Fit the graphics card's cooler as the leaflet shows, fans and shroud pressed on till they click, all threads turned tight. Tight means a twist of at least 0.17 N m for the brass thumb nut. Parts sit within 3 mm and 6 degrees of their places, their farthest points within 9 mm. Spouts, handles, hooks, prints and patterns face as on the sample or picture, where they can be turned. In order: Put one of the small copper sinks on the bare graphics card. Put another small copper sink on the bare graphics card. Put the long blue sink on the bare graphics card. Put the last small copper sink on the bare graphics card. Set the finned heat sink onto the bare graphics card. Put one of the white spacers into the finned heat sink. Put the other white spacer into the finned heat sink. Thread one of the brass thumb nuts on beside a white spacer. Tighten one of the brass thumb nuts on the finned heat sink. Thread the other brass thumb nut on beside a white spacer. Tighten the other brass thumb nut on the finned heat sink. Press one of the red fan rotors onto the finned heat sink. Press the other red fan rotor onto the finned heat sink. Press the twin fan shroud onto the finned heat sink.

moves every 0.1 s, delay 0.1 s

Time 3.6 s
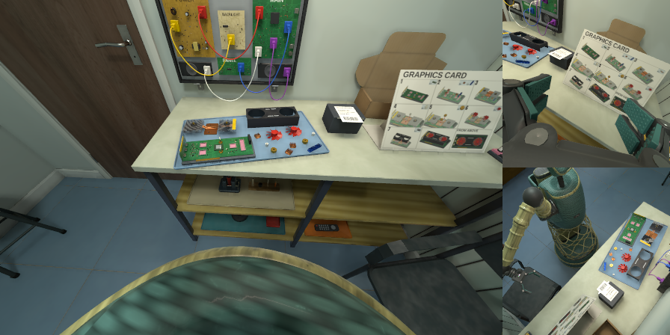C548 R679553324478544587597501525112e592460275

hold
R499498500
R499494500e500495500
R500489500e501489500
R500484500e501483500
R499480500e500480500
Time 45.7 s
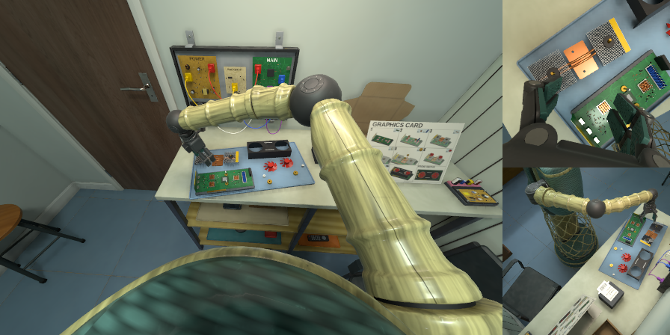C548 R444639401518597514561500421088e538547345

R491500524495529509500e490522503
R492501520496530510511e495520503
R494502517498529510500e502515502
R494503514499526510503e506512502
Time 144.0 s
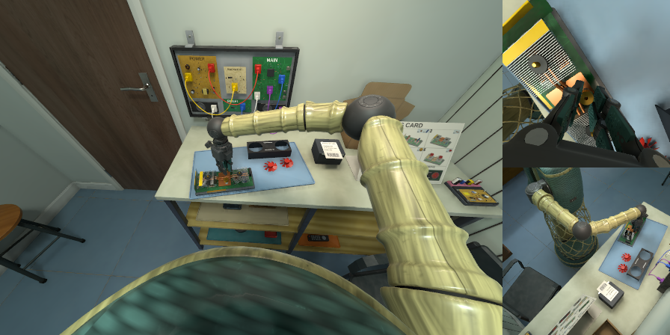C548 R470649388500600500572500569021e578557346

R500500500500535500500e498496500
R500500500500545500500
R500500500500549500500e498491499
R500500500500550499500e498493499
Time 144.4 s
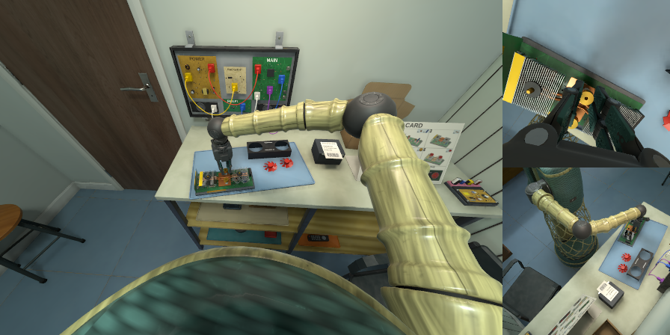C548 R470649388500600500599500514021e577554346

R500500500500550499500
R500500500500551499500e496490499
R500500500500552499500
R500500500500553499500e495490499
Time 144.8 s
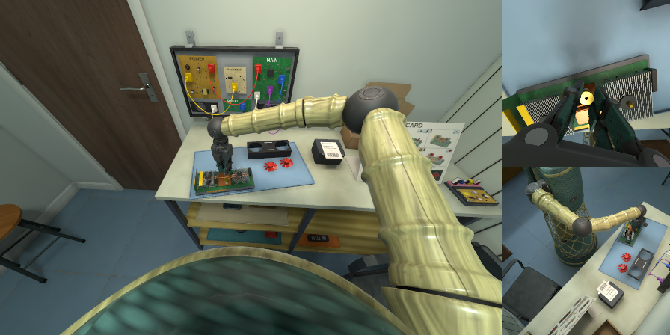C548 R470649388500600500581500441021e575550346

R500500499500553499500
R500500499500553499500e495488498
R500500499500552499500
R500500499500552499500e492487498
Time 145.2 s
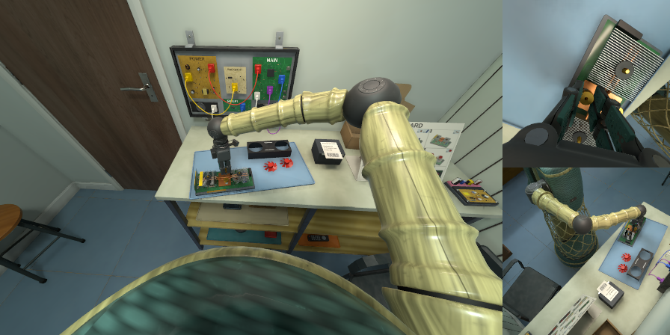C548 R470649388500600500514500401021e572544345

R500500499500552499500
R500500499499553500500e491484497
R500500499499553499500e491486497
R500500499500553499500
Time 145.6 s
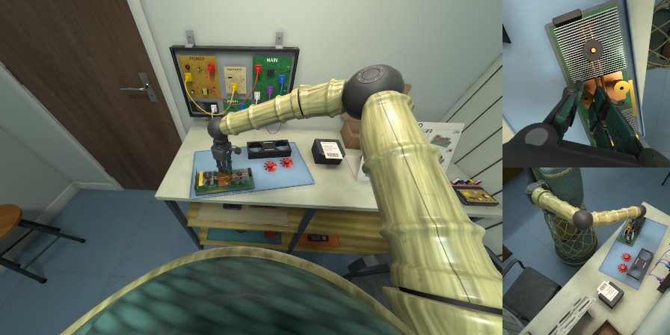C548 R470649388500600500439500421021e569538344

R500500499500552499500e488483496
R500500499500552499500
R500500499499553499500e486482495
R500500499499553499500e485483495
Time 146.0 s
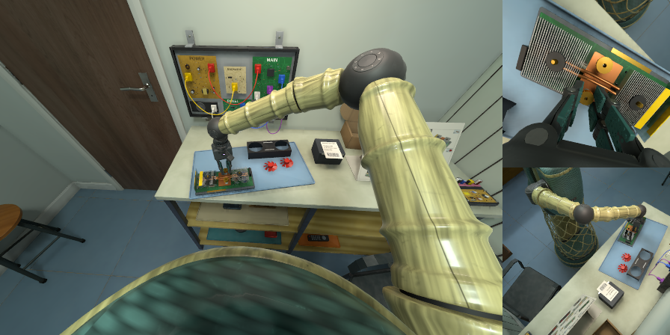C548 R470649388500600500401500488021e563530342

R500500499500554499500e483481494
R500500499500555499500
R500500499500555499500e478478491
R500500499500555499500
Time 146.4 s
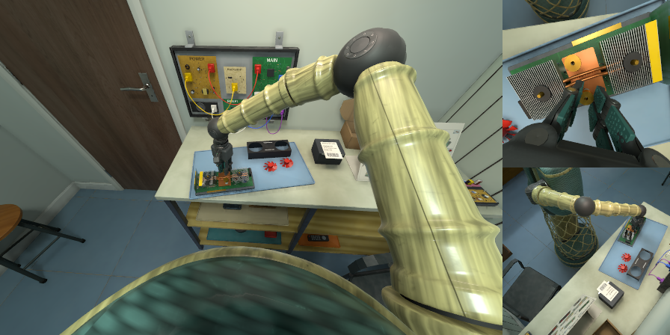C548 R470649388499600500424499565021e555521339

R500500499500554499500e475480490
R500500499499545499500
R500500499499532499500
R500500499500518499500
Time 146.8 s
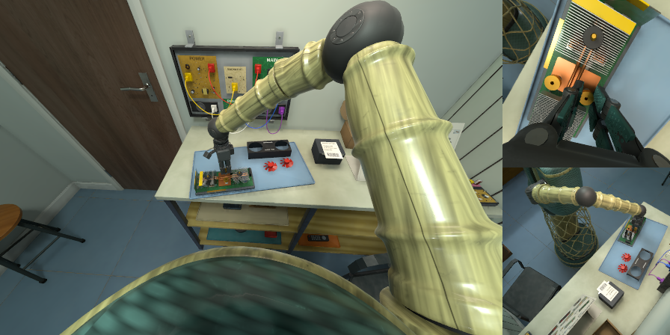C548 R470649388499600500481500598021e546514335

hold
hold
R500499499500499500507
R500499499500496500500
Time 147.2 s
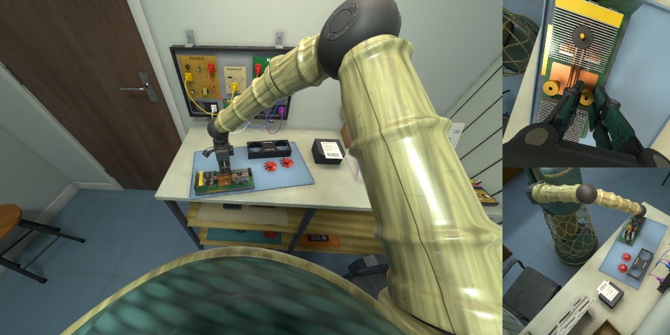C548 R470649388500600500487500599025e545513334

R500499500500487500500e509506504
R500500500500477500500
R500500500500463500500e519516509
R500500500500451500500
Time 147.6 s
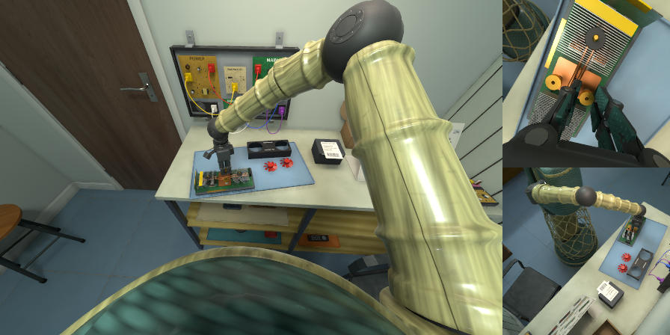C548 R470649388500600500453500588028e550517337

R500500500500446500500e524522510
R500500500500445500500
R500500500500445501500e521522509
R500500500500445501500e520522508
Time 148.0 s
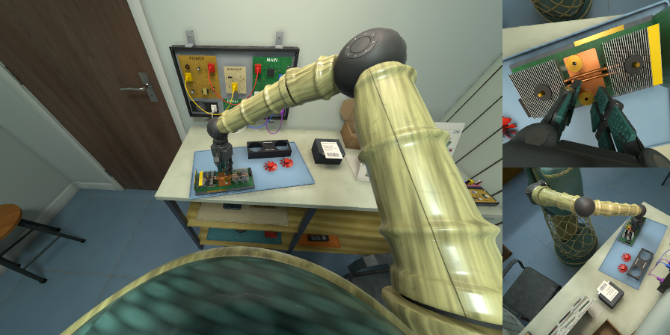C548 R470649388500600500403500526028e560526341

R500500500500446500500e517520506
R500500500500448500500
R499500500500448500500e513519505
R500500500500448500500
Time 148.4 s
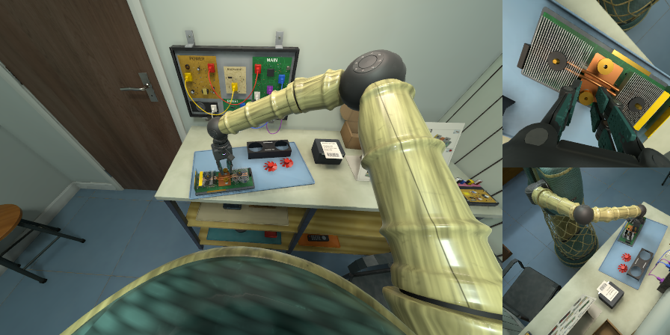C548 R470649388500600500414500448028e567535343

R500500500500447501500e511517504
R500500500500447501500e511516503
R500500500500447500500e510517503
R499500500500448500500
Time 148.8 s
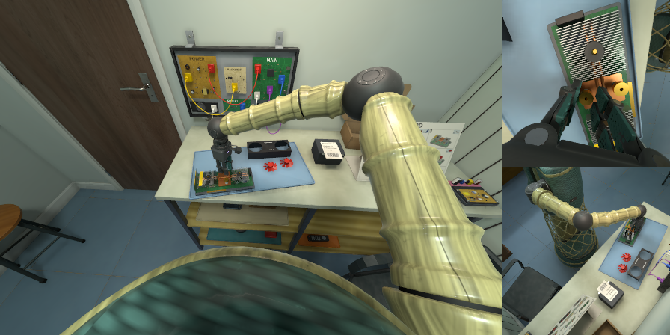C548 R470649388500600500477500403028e571542345

R500500500500448500500e507513502
R500500499500448501500
R500500499500448501500e509513501
R500500500500447501500e506514502
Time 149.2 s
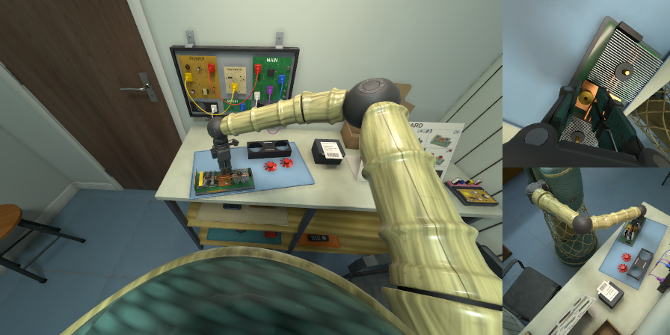C548 R470649388500600500553500415028e574548345

R500501500500447500500e504514502
R499500500501448500500
R499500499500448501500e504510501
R500499500500449500500e505511501
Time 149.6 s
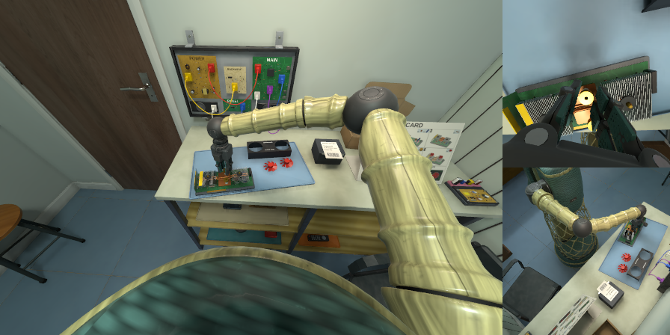C548 R470649388500600500598500479028e576552346

R501500500500450500500
R500500500500450501500e505507500
R500500500500451501500e503511501
R500500500500459500500
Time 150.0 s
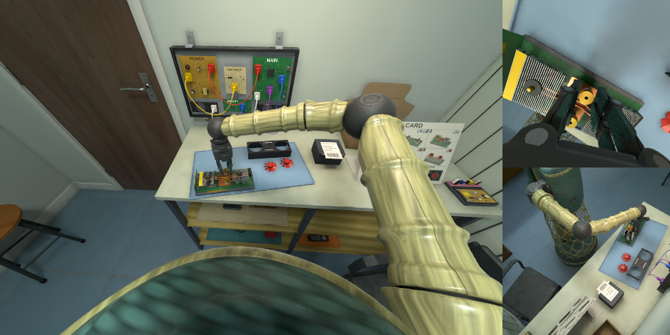C548 R470649388500600500586500551028e578556346

R500500500500470500491e502504500
R499500500500484500500
R499501499500497500500
R500501499500510500500
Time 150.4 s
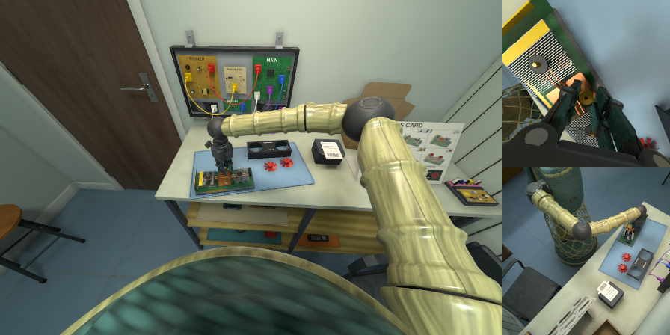C548 R470649388500600500569500573028e578558346

R500500500500522500500e499498500
R500499500500534500500e499497500
R500500500500544500500e497494500
R500499499500549500500e498491499
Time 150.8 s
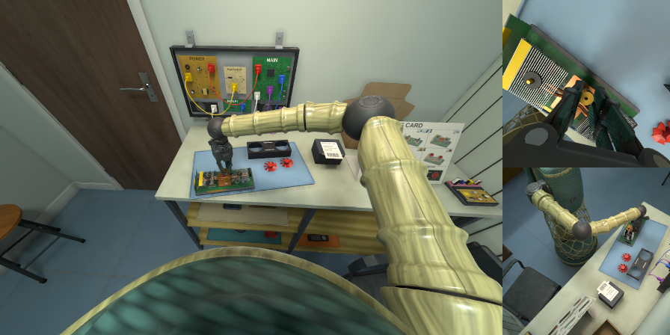C548 R470649388500600500595500533021e577556346

R500499500500550499500e497491499
R500499500500550499500e497491499
R500499500500550499500
R500499500500550499500e495489499
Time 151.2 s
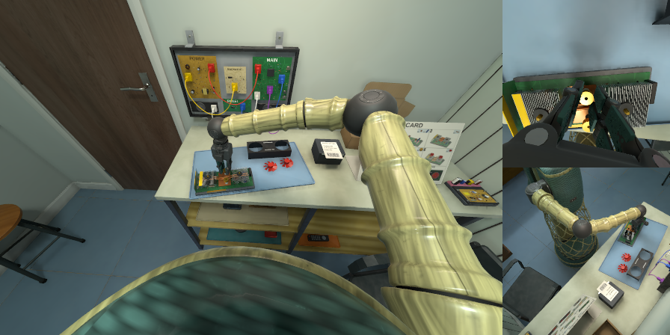C548 R470649388500600500591500459021e576551346

R500499499500552499500e496491499
R500500499500552499500
R500500499500552499500e492488499
R500500499500552499500
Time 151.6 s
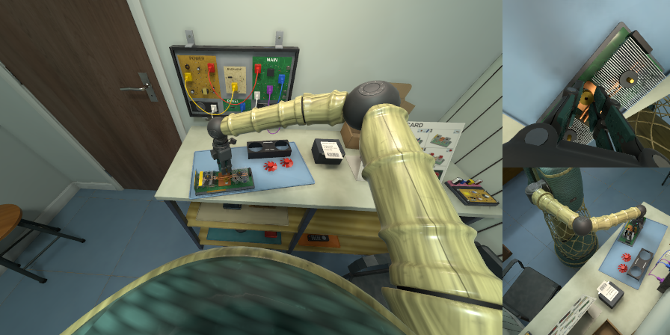C548 R470649388500600500535500406021e574547345

R500499499500553500500e494487498
R500499499500552499500
R500499499499552499500e492487498
R500500499499553499500
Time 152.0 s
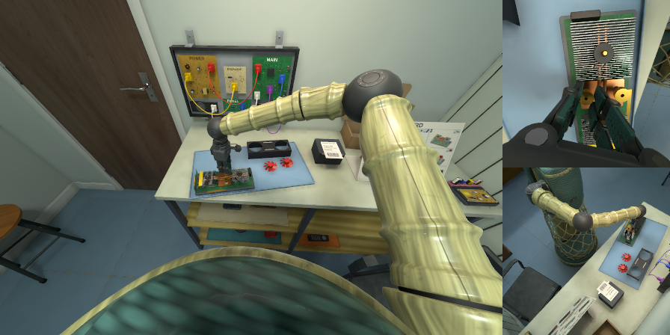C548 R470649388500600500458500409021e570541344

R500500499500553500500e491485497
R500500499500552500500
R500500499500552499500e489484496
R500500499499553499500
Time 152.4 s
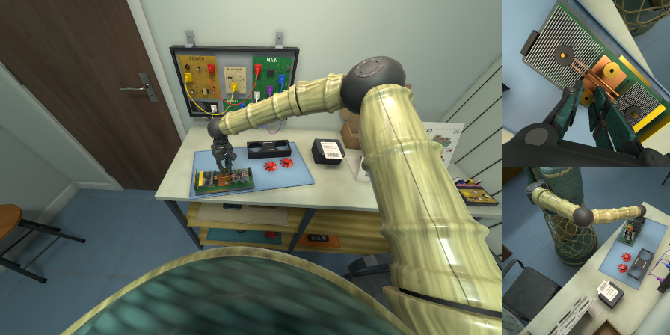C548 R470649388500600500406500467021e566534343

R500500499499553499500e486482495
R500500499500555499500e484481494
R500499499500555499500
R500499499500555499500e479479492
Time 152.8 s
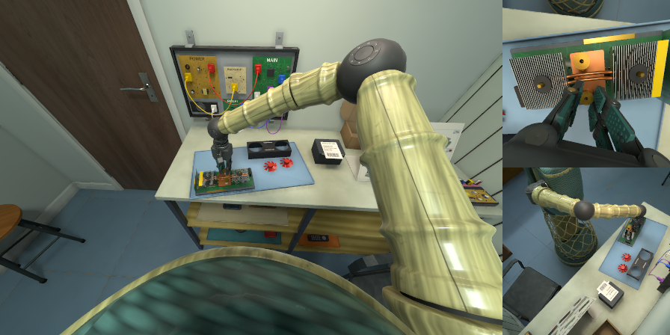C548 R470649388500600500411499546021e559525340

R500500499500555499500
R500500499499555499500e477480491
R500500499499547499500
R500500499500535499500e484487493
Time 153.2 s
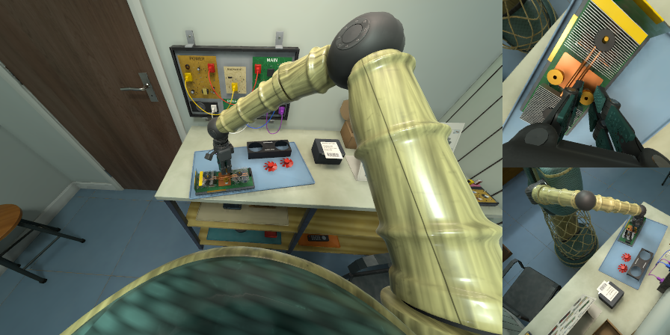C548 R470649388500600500469500595021e550517337

R500500499500520499500
hold
R500500499500501500500
hold
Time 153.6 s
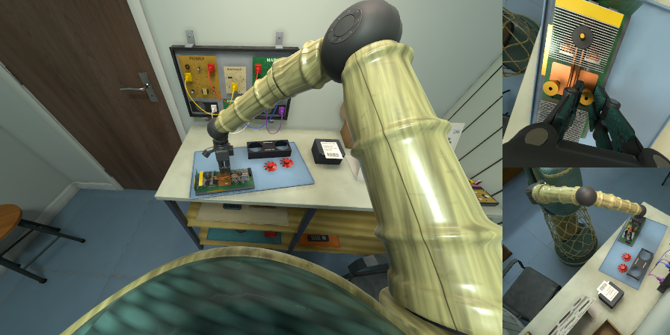C548 R470649388500600500487500599021e547515336

R500500499500499500507
R500499499
R500499500500497500500
R500499501500490500500
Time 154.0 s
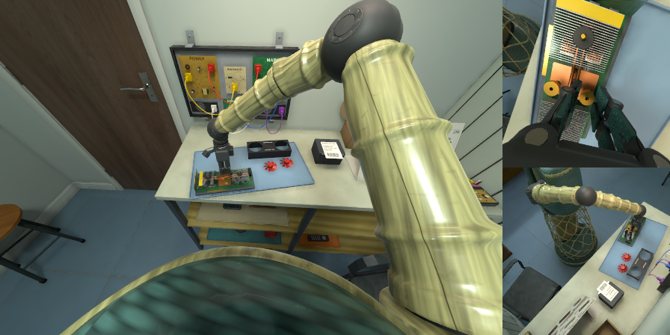C548 R470649388500600500486500599028e547515336

R500500500500481500500
R500500500500467500500e516513507
R500500500500453500500
R500500500500447500500e524522510
